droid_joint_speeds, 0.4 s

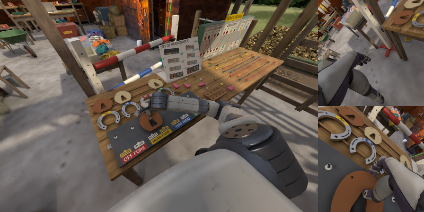R joints 33 51 -47 128 29 -83 57, 479 -202 903, 0 1 -100, 100 2 0, 42, tips 16 17 124, 24 75 126, 6 74 126, -10 43 56, -22 41 51. L joints 71 81 -65 106 86 -60 4, 530 400 1046, 0 0 -100, -94 34 0, 96, tips 15 12 123, 21 -106 124, 4 -106 125, -13 -107 122, -28 -104 102. Torso joints 714. Base. Camera 116 -44 1424, 55 -37 -75, -55 -83 0

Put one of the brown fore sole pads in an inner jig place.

[-0.05, -0.01, -0.02, -0.03, -0.06, 0.06, 0.00, 0.71, 0.000, 0.000, 0.000, 0.000, 0.000, 0.000, 0.000, 0.000, 0.000, 0.000, 0.000, 0.000, 0.000, 0.000, 0.000, 0.00, 0.00, 0.00, 0.00, 0.00, 0.00, 0.00, 0.00, 0.000, 0.000, 0.000, 0.000, 0.000, 0.000, 0.000, 0.000, 0.000, 0.000, 0.000, 0.000, 0.000, 0.000, 0.000, 0.000, 0.000, 0.000, 0.000]
